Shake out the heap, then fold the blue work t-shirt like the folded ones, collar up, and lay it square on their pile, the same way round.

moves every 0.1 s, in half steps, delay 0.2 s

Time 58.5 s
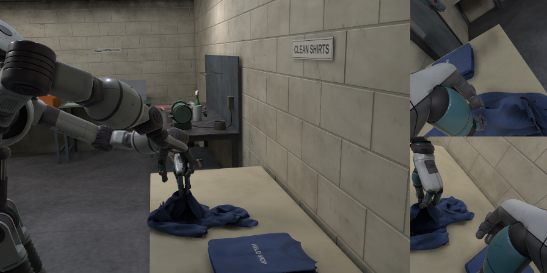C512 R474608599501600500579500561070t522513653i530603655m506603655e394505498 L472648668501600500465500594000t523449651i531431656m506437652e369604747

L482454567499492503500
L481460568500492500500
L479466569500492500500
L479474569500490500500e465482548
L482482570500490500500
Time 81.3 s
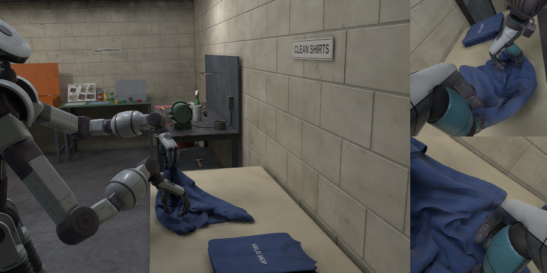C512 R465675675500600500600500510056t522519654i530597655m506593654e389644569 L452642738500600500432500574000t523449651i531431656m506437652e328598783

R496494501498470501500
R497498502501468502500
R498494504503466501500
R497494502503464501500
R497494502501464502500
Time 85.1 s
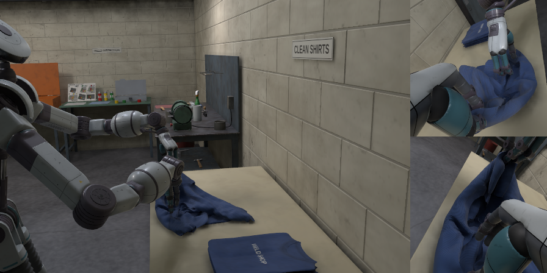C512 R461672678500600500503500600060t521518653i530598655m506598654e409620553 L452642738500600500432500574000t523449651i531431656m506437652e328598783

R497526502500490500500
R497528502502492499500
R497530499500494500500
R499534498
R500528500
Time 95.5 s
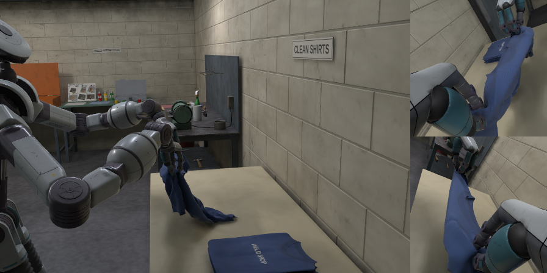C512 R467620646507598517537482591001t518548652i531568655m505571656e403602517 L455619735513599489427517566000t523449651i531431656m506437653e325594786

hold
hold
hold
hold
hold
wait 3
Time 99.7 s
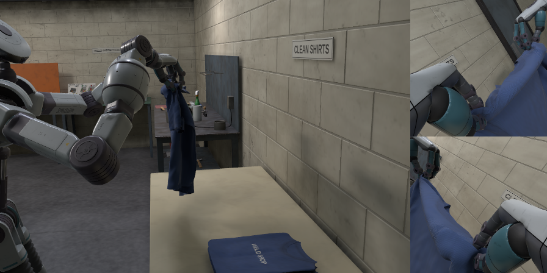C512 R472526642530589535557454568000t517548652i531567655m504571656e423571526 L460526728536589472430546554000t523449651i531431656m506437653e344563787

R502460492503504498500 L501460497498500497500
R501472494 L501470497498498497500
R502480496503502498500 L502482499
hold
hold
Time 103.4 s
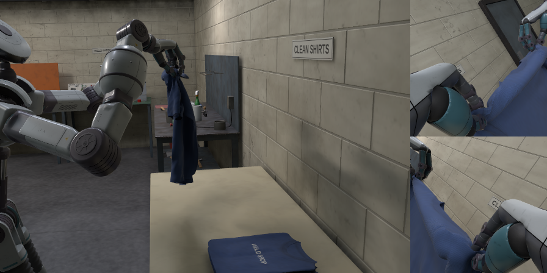C512 R474515635534586537558450564000t519546653i530567655m506567655e423567524 L461515726540587470431550552000t522449651i531431656m506437653e347559786

R502500484
R503498486t502505499i500495499
R501500487
R501500490
R500500493
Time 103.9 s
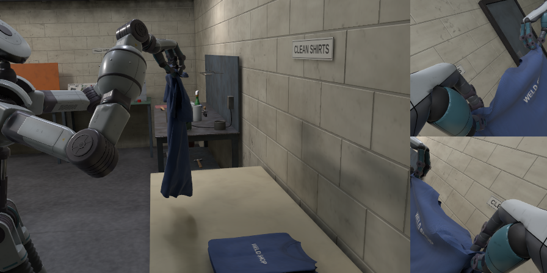C512 R475515632534586537558450564000t520546654i530567656m506566655e421567521 L461514726540587470431550552000t522449651i531431656m506437653e347559786

hold
hold
hold
hold
hold
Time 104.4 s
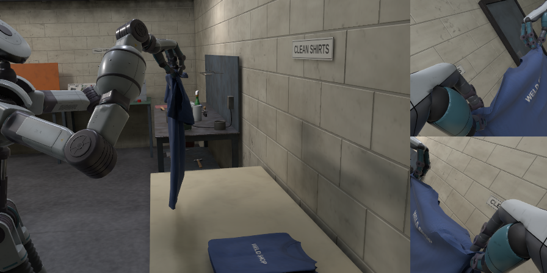C512 R475515631534586537558450564000t520546654i531567656m506566655e421567521 L461515726540587470431550552000t523449651i531431656m506437653e347559786

hold
hold
hold
hold
hold
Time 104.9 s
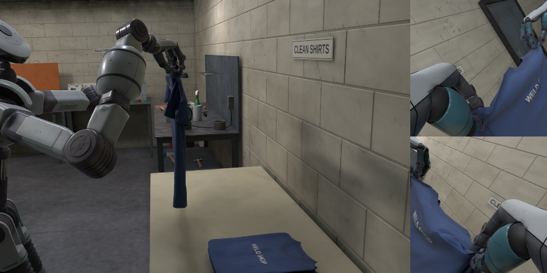C512 R475515631534586537558450564000t520546654i531567656m506566655e421567521 L461515726540587470431550552000t523449651i531431656m506437653e347559786

hold
hold
hold
hold
hold
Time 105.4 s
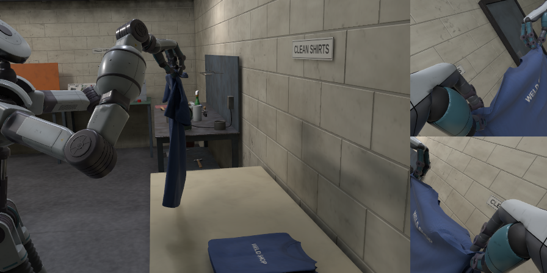C512 R475515631534586537558450564000t520546654i531567656m506566655e421567521 L461515726540587470431550552000t523449651i531431656m506437653e347559786

hold
hold
hold
hold
hold
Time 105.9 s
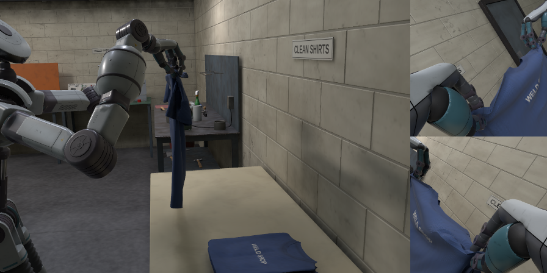C512 R475515631534586537558450564000t520546654i531567656m506566655e421567521 L461515726540587470431550552000t523449651i531431656m506437653e347559786

hold
hold
hold
hold
hold
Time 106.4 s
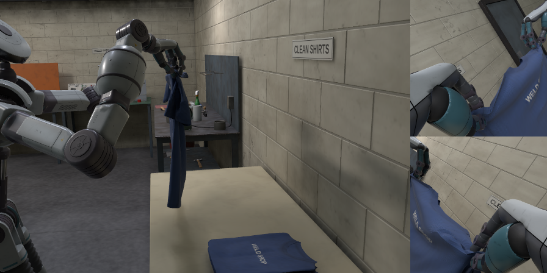C512 R475515631534586537558450564000t520546654i531567656m506566655e421567521 L461515726540587470431550552000t523449651i531431656m506437653e347559786

hold
hold
hold
hold
hold
hold
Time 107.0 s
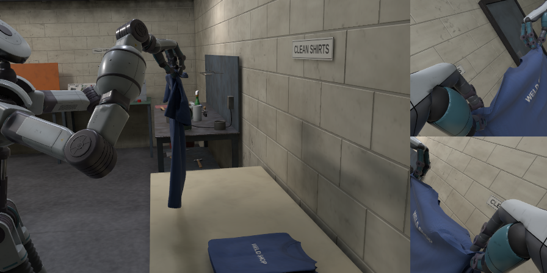C512 R475515631534586537558450564000t520546654i531567656m506566655e421567521 L461515726540587470431550552000t523449651i531431656m506437653e347559786

R499498506
R499498510t502513496i499490496m500496498
Rt504525491i498482493m501492496
R499500503t505536484i498475488m501489494
Rm501489494
Rt506536484i499475488
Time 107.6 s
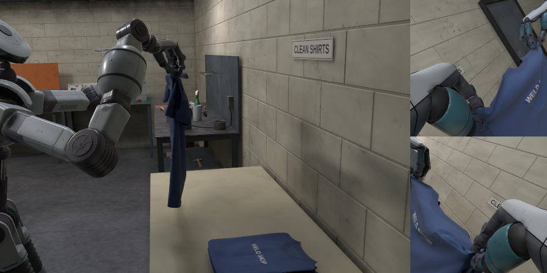C512 R475515632534587537558450564000t520547653i529566655m506565654e422567522 L461515727540587470431550552000t523449651i531431656m506437653e347559786

hold
hold
hold
hold
hold
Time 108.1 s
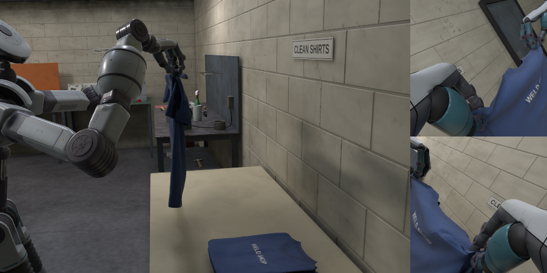C512 R474515632534586537558450564000t520548653i531566655m505565654e422567522 L461515727540587470431550552000t523449651i531431656m506437653e347559786

hold
hold
hold
hold
hold
hold
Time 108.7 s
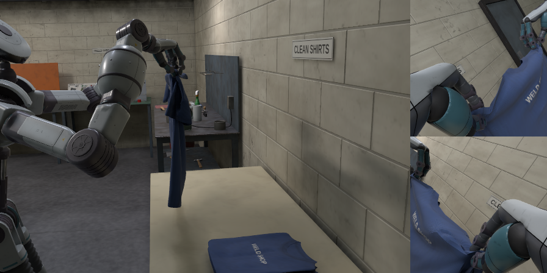C512 R474515632534586537558450564000t520548653i531566655m505565654e422567522 L461515727540587470431550552000t523449651i531431656m506437653e347559786

R531450503 L531450506
R563402508 L562402509e568420462
R582372510 L580372509e582390446
R579394510 L578394508e570400443
R548430507 L548432504e545438463
R510478501 L507478500e509484492
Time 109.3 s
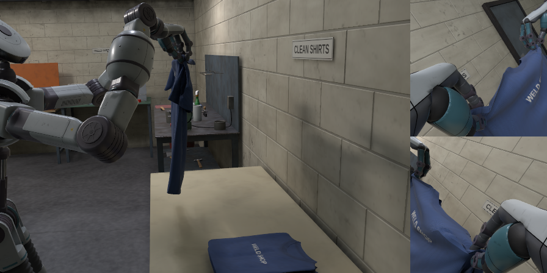C512 R486496634533587537558450564000t521548653i531566655m505565654e431553536 L473496728539587469431550552000t523449651i531431656m506437653e361541776

R457554493m501489495 L457558497e461556536
R416614489 L416614493e418606564
R403638488 L405642491e401620568
R435590493i497474488 L435590493
R485516496 L482516498
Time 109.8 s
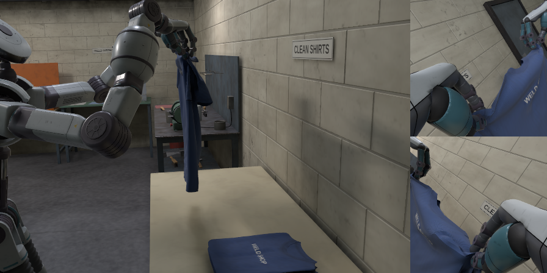C512 R481506633534586537558450564000t521548653i531566655m505564654e424564526 L467506728540587471430550552000t523449651i531431656m506437653e351554784

R547434502 L544434504
R590380509 L589384510
R597366515 L595366509
R559416509 L557416506
R506486501t505536484 L504488502
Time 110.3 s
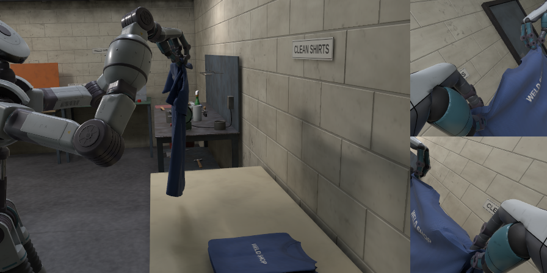C512 R485497634533587537558450564000t520548653i531566655m505564654e431553536 L472497728540587469431550552000t523448651i531431656m506437653e361542776

R446564491 L445568496e451566545
R406620486 L406622493e408610571
R406630486 L405634491e400612567
R445578493 L443578494
R499502498 L497500499
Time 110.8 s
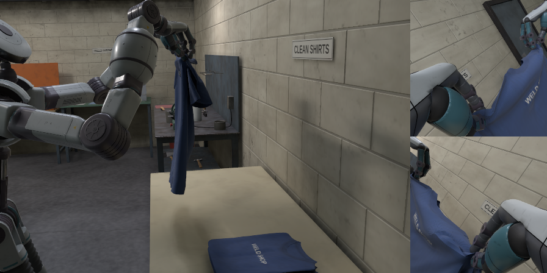C512 R479508633534586537558450564000t520548653i531566656m505564654e424565525 L466507727540587471431550552000t523448651i531431656m506437653e350555785

R558424504 L557424506
R597370512 L593374510
R591372514 L588374509
R549426508 L547428505
R492504498 L489506502
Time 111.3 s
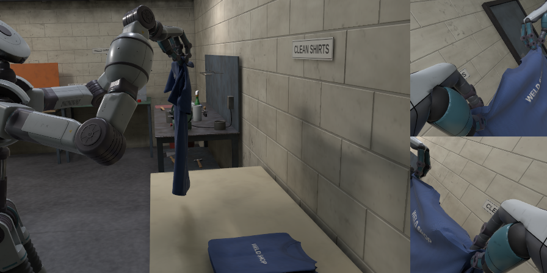C512 R489493634533587537558450564000t520548653i531566656m505564654e431553536 L475493728539587469431550553000t523448651i531431656m506437653e362541776

R436578490e468558437 L433582497e437578554
R413614488 L412616494e411604569
R438582491 L436586494
R478528496
hold
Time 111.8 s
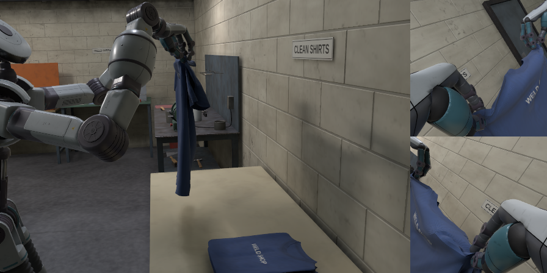C512 R479507633534586537558450564000t520548653i531566656m505564654e425563526 L466507727540587470431550552000t523449651i531431656m506437653e352554784

L507508500
R504504499 L503506501
hold
hold
hold
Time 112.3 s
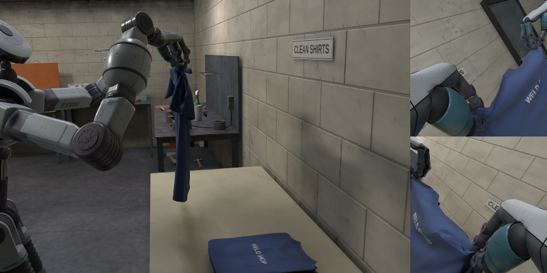C512 R479508633534586537558450564000t520548653i531566656m505564654e425563526 L466508727540587470431550552000t523448651i531431656m506437653e351554784

hold
hold
hold
hold
hold
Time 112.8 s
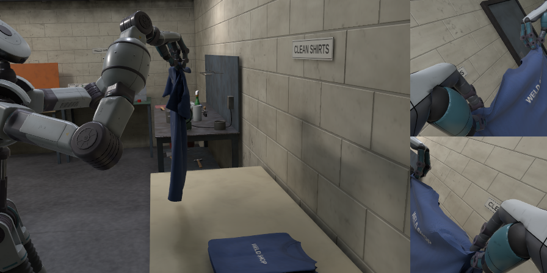C512 R478508633534587537558450564000t520548653i531566656m505564654e425563526 L465508727540587470431550552000t523448651i531431656m506437653e351554784

hold
hold
hold
hold
hold
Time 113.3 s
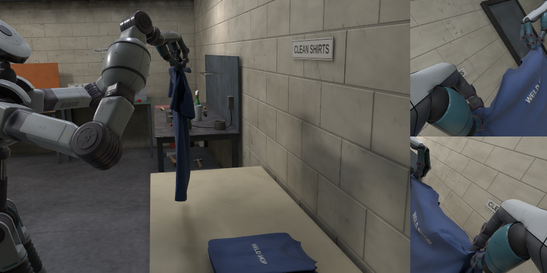C512 R478508633534586537558450564000t520548653i531566656m505564654e425563526 L465508727540587470431550552000t523448651i531431656m506437653e351554784

hold
hold
hold
hold
hold
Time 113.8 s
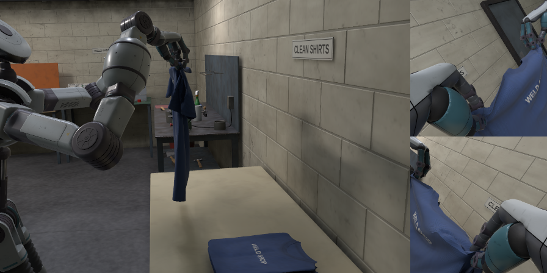C512 R478508633534586537558450564000t520548653i531566656m505564654e425563526 L465508727540587470431550552000t523448651i531431656m506437653e351554784

hold
hold
hold
hold
hold
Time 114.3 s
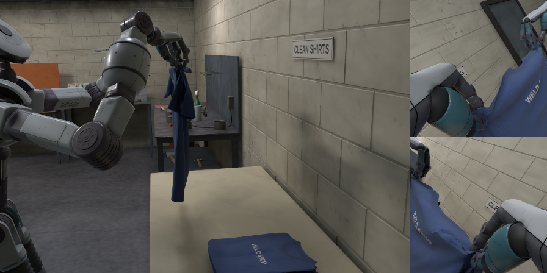C512 R478508633534587537558450564000t520548653i531566656m505564654e425563526 L465508727540587470431550552000t523449651i531431656m506437653e351554784

hold
hold
hold
hold
hold
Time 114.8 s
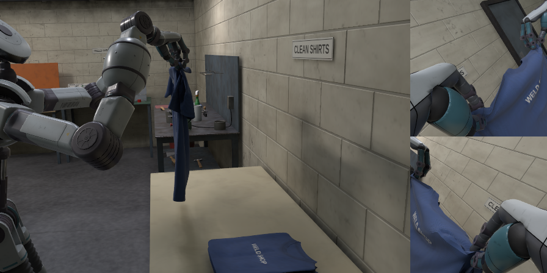C512 R478508633534586537558450564000t520548653i531566656m505564654e425563526 L465508727540587470431550552000t523449651i531431656m506437653e351554784

hold
hold
hold
hold
hold
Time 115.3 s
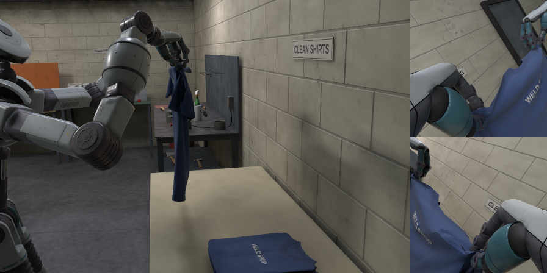C512 R478508633534586537558450564000t520548653i531566656m505564654e425563526 L465508727540587470431550552000t523449651i531431656m506437653e351554784

hold
hold
hold
hold
hold
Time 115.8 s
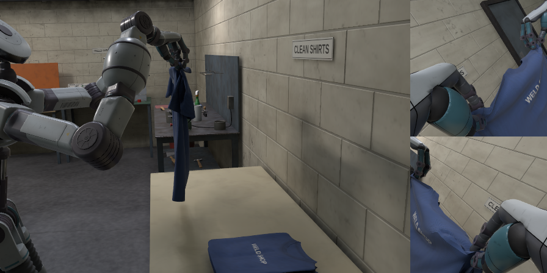C512 R478508633534586537558450564000t520548653i531566656m505564654e425563526 L465508727540587470431550552000t523449651i531431656m506437653e351554784

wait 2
B502500502
B509502509
B520504521
B533507534
B544510545
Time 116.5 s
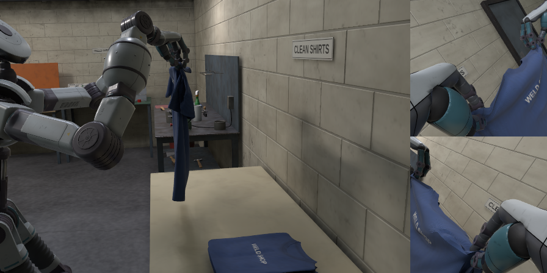C512 R480507637533586539556449565000t520548653i531566656m505564654e430563530 L464507731541587471430550551000t523449651i531431656m506437653e350553787

B553512554
B560514561
B565516566
B568517570
B568517571
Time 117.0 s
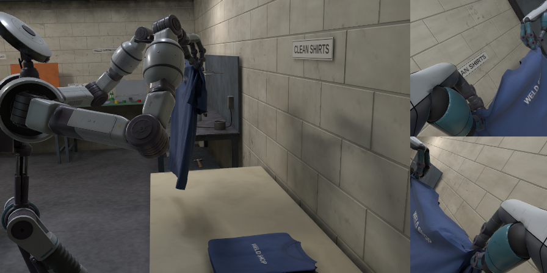C512 R498509683526587543545450574000t521548653i531566656m505564654e470563573 L467508772545587478422550538000t522449651i531431656m506437653e343554809

B567517571
B565516567
B560515562
B552512554
B543510545
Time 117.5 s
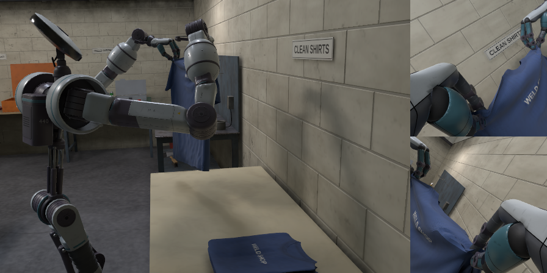C512 R508509750514587548526450583000t521548653i531566656m505564654e507563636 L456509830549587490415550518000t522448651i531431656m506437653e327554835

B533507534
B522505522
B510502510
hold
hold
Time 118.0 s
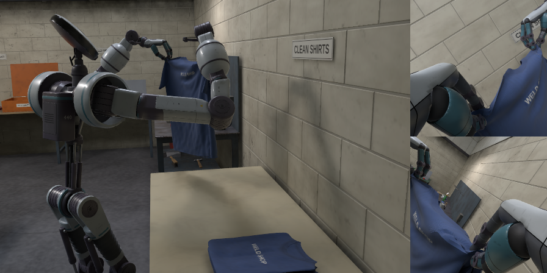C512 R506509787508587549515450586000t521548653i531566656m505563654e519563667 L445509859550587496414550507000t522448651i531431656m506437653e318554845

hold
hold
hold
hold
hold
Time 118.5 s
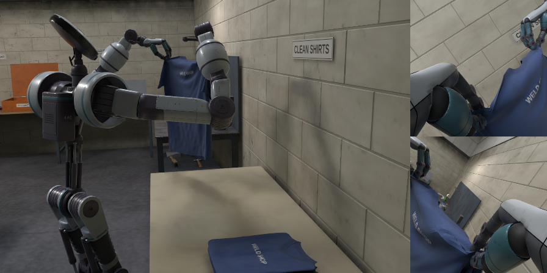C512 R506508785508586550515450585000t521548653i531566656m505563654e518563666 L444508857550587496414550507000t522449651i531431656m506437653e318554844

R499496496499500498500
hold
hold
hold
hold
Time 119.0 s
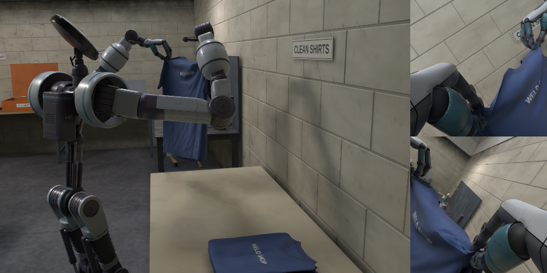C512 R506508785509587549515450585000t521548653i531566656m505563654e519562666 L444508857550587496414550507000t522449651i531431656m506437653e318553845

R501500502
hold
hold
L499498498
hold
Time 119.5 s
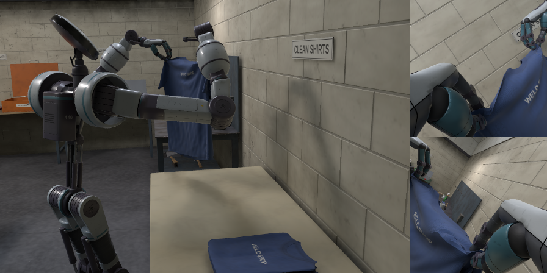C512 R506508786509587549515450586000t521548653i531566656m505563654e519562667 L445508858550587496414550507000t522449651i531431656m506437653e318554845

hold
hold
R500500500
hold
hold
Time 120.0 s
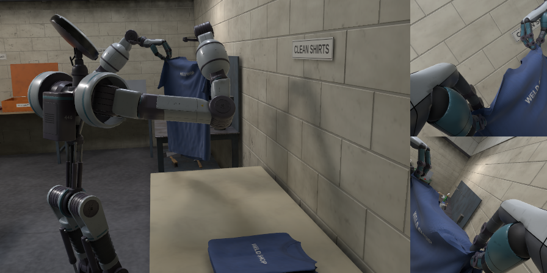C512 R506508786509587549515450586000t521548653i531566656m505563654e519562667 L445508858550587496414550507000t522449651i531431656m506437653e318554845

hold
hold
hold
hold
hold
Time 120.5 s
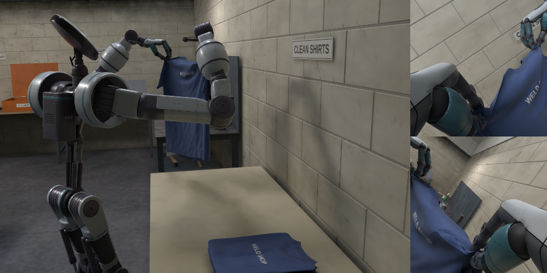C512 R506508786509587549515450585000t521548653i531566656m505563654e519562667 L445508858550587496414550507000t522449651i531431656m506437653e318554845

hold
hold
hold
hold
hold
